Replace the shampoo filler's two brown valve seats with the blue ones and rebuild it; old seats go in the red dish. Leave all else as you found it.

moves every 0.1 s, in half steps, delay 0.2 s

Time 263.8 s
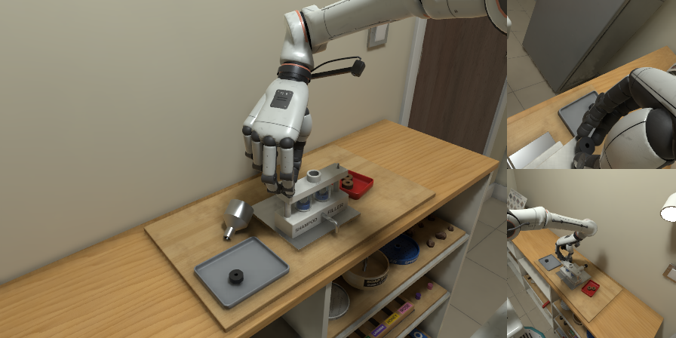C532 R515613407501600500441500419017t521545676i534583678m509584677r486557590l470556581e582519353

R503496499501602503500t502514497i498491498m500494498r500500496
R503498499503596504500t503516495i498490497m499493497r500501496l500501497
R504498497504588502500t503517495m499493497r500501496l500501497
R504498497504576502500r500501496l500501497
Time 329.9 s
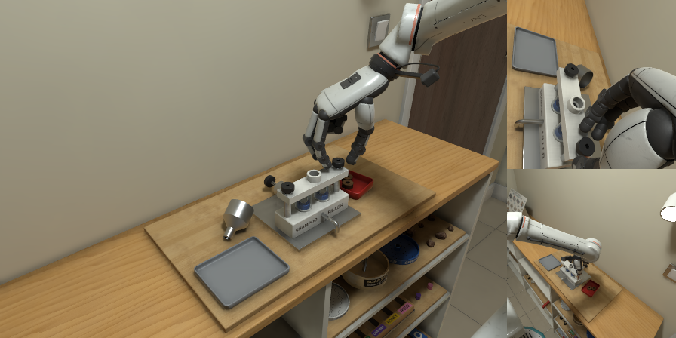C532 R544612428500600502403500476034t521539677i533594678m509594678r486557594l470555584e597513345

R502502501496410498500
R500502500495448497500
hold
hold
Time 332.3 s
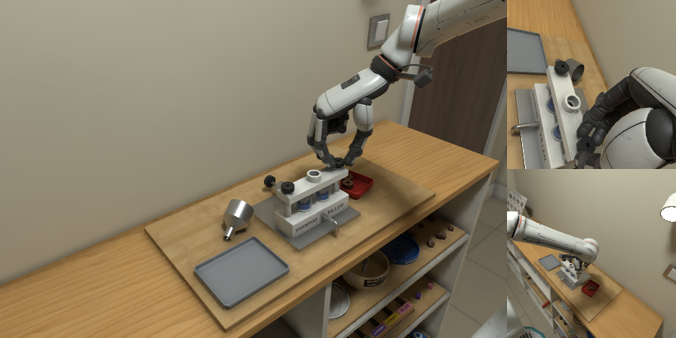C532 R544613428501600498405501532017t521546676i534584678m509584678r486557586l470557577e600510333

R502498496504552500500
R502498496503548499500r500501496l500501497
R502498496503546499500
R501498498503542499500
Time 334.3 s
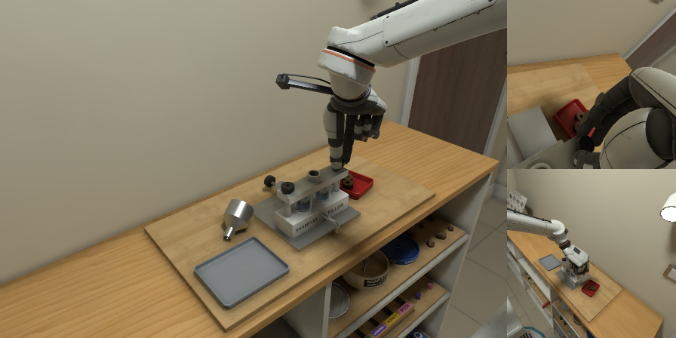C532 R544612428499600501559499581017t523546677i534585678m509583678r486560579l469559572e597509326

R503498499496602498500
R503498499496602498500
R503498499497602501500
R503498499497602501500
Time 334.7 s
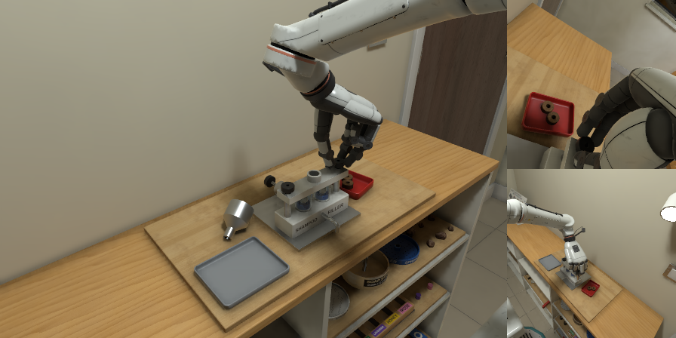C532 R544613428500600502599499515017t522546677i534584678m509583678r486561579l469559572e580515342

R503498499497602501500
R503498499497602501500
R503498499496602503500
R503498499498602504500
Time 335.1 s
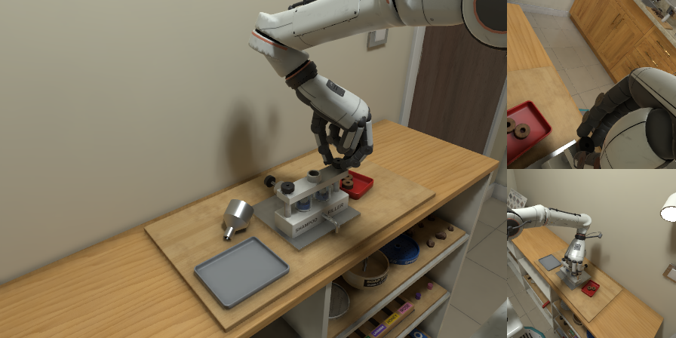C532 R544613428502600502581500441017t521545677i534584678m509583678r486561579l469559572e573525359

R503498499498604504500
R504496497498596504500
R504496497500590504500
R503496499500562504500
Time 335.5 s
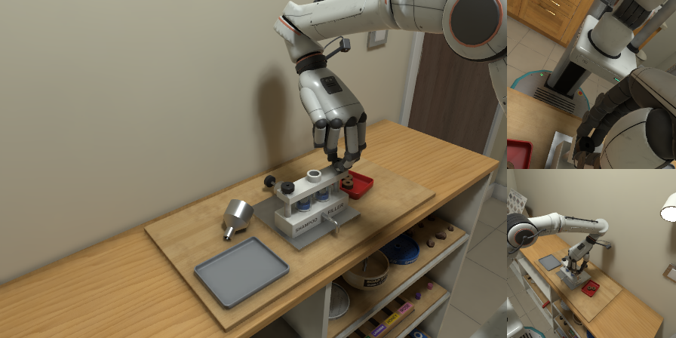C532 R544613428503600501518500402017t521545677i534583678m509583678r486561579l469559572e577530368

R503496499499526506500
hold
hold
R501498498501498503500t501513497i499495498m500494498
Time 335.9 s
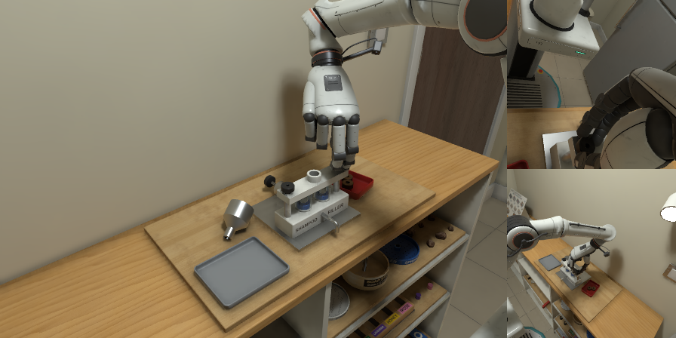C532 R544613428501600500498500400017t520545677i534583678m509583678r486561579l469559572e581529369

R501498498501496503500t500503499i500499499m500499499
R501498498501494503500t500499500i500501500m500501500
R501498498500486500500t500499500i500501500m500501500
R501498498500456500500t500498500i500502500m500502500
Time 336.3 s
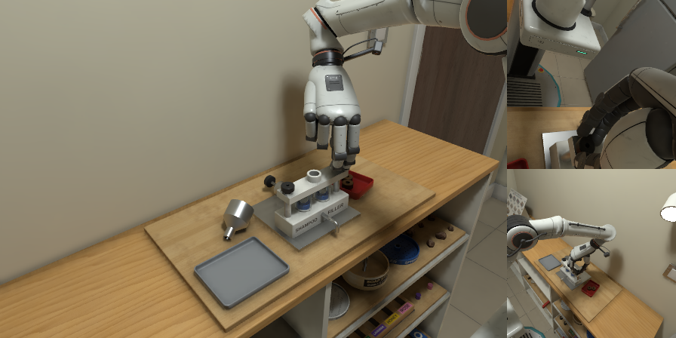C532 R544613428500600500502500400020t520543677i534585678m509585678r486561579l469559572e581528369

R501500498500426500500t500498500i500502500m500503500
R501500498501408498500t500494500i500508500m500509500r500499502l500499502
R501500498501400498500m500509500r500495505l500499505
R501498498499396497500t501497500m500506500r500497509l500498506
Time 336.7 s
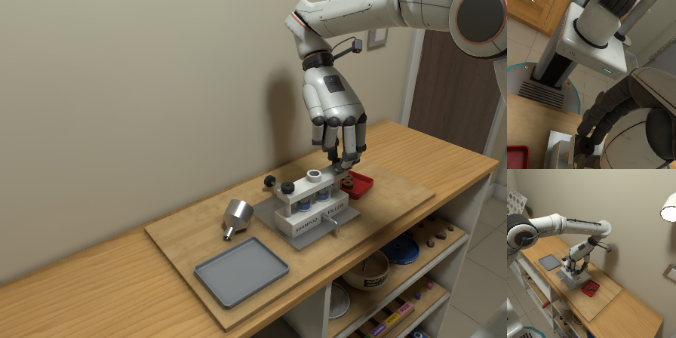C532 R544613428499600501547501412027t520541677i534588678m509589678r486560580l469559573e575529366

R503498499499396497500t501501500i499502500m500501500r500499505l502496506
R503498499501396498500r500500503l502497505
R501498498503398499500r500500503l501499505
R501498498503398499500
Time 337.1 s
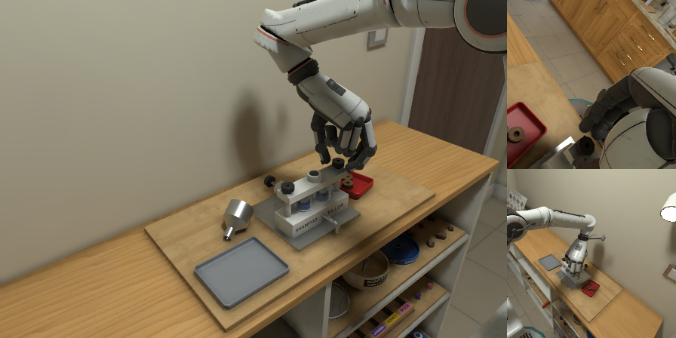C532 R544613428499600500598501482034t521539677i533594678m509594678r486557588l470555581e574522354

R503498499501398498500r500500503l500500502
R503496499501396498500r500500503l500500502
R501496498502396501500r500500503
R502498496502400501500
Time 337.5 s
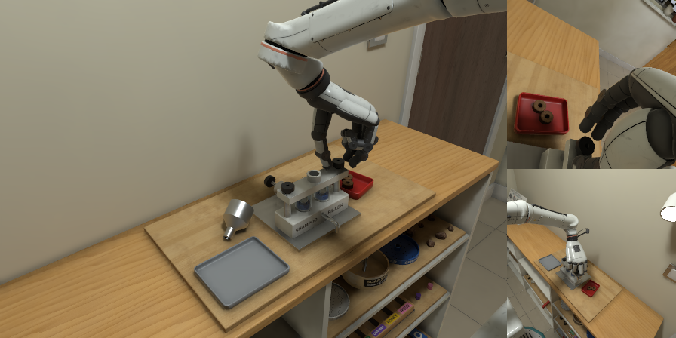C532 R544613428501600499582500557034t521539677i533594678m509594678r486557592l469555584e585513338

R502498496502400501500
R501498498503410504500r500500501
R501496498503422504500
R501498498501430503500
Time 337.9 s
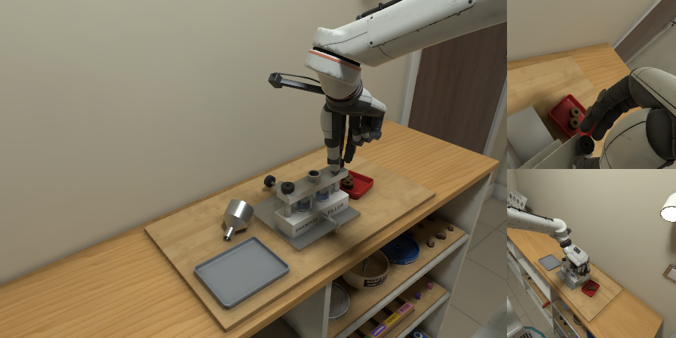C532 R544613428501600499531500595034t521539677i533594678m509594678r486557593l469555585e600509323

R501498498501440503500
R502496501503454504500
R502496501503464504500
R502498501501466503500
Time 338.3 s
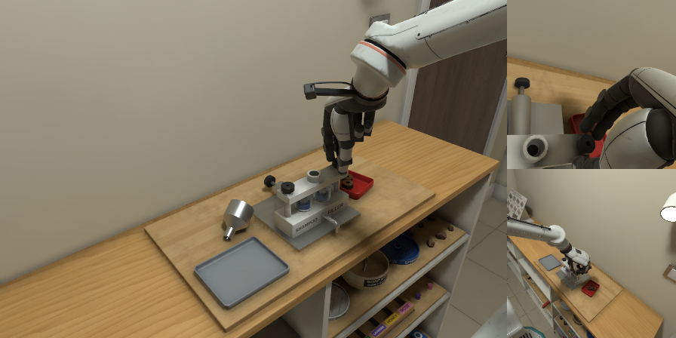C532 R544613428502600500486500599034t521539677i533594678m509594678r486557594l469555585e605509316

R503498499499466502500
R503498499499466502500
R502498501501466503500
R502498501501466503500
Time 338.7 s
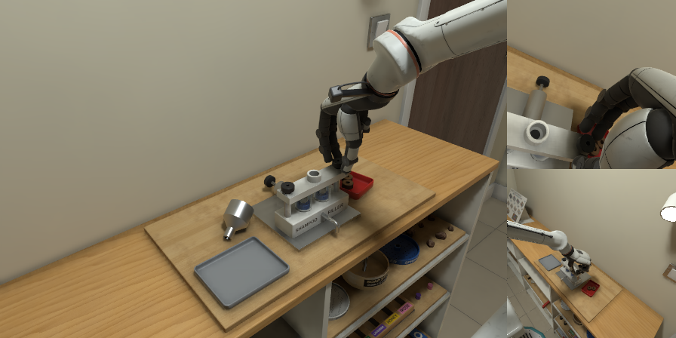C532 R545613428502600500457501590034t521539677i533594678m509594678r486557594l469555585e605509315

R500498500499466502500
R500498500499468502500
R502498501499466502500
R502498501499466502500
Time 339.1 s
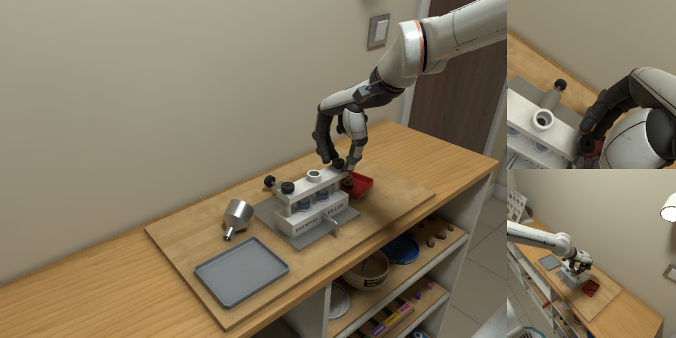C532 R545613428502600500435501576034t521539677i533594678m509594678r486557594l469555585e604509316

R500500500499460502500
R500500500499452502500
R501498503499448502500
R502498501499444502500
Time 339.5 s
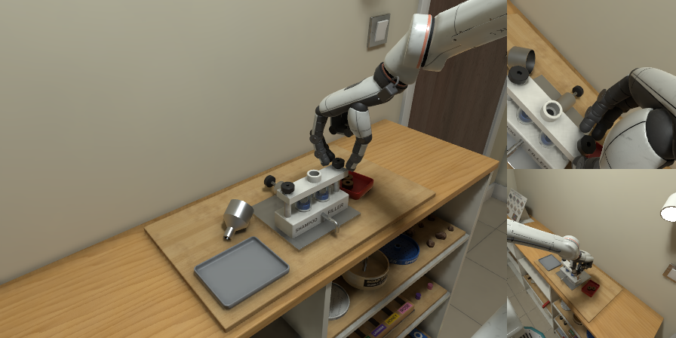C532 R544613428501600501417501555034t521539677i533594678m509594678r486557594l469555585e602509322

R502498501497434501500
R502500501497422501500
R502502501497412501500
R503500499498402499500
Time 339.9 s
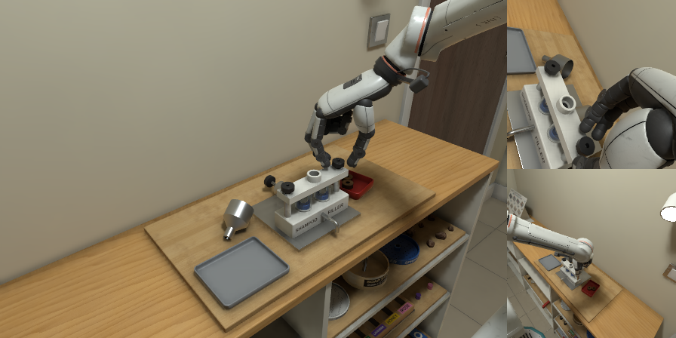C532 R544612428500600502400500507034t521539677i533594678m509594678r486557594l469555585e599511336

R503500499496400498500
R503502499496398498500
R502502501495422497500
R500500500496462495500
